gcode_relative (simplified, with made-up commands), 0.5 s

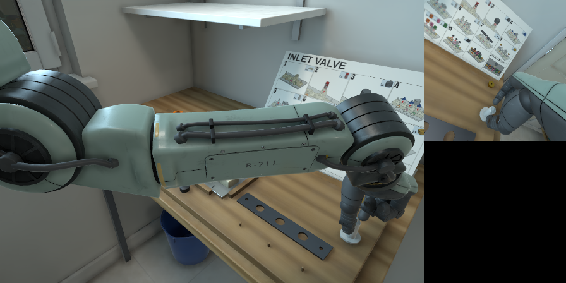R 132 -646 72, 0 0 -100, 46 -89 0, 16, tips 20 32 149, 20 81 150, 8 53 89, -13 49 80. Base. Camera -176 -351 448, 85 -8 -52, -11 -99 -2

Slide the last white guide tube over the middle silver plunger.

G91 G1 X0.0 Y0.1 Z-7.5 A0.0 B0.0 C0.0 S6.3
M100 (thumb) 0.2 6.6 0.0
M100 (index) 0.6 -7.7 0.8
